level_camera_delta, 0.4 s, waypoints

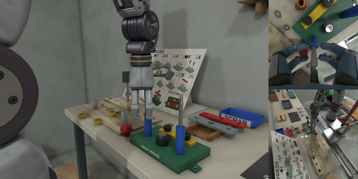R 18 203 527, 0 100 0, -3 0 -100, 33, tips 18 -23 131, 18 25 131, -18 23 131, -18 -22 131. Camera 1104, -1 22 97, 100 2 0

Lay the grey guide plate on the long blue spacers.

R515383504499456500515t500492500i500507501m500508500r500491500
